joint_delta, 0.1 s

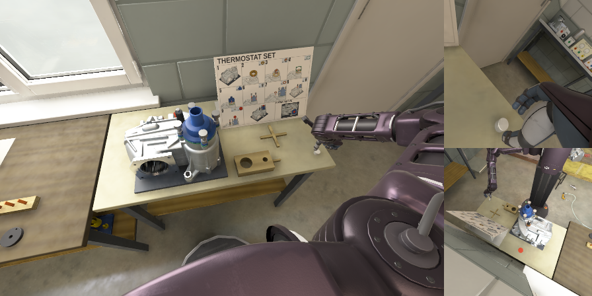R joints 78 78 -123 91 45 -63 129, 352 -539 758, 0 0 -100, 2 -100 0, 35, tips 13 15 105, 20 63 105, 5 63 106, -8 33 55, -18 33 51. Torso joints 642. Base. Head -20 57. Camera 117 -28 1351, 52 -19 -84, -34 -94 0

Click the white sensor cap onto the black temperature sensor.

R489501510492503503497501t500500500i500500500r500500499l500500500 T498 B500500500
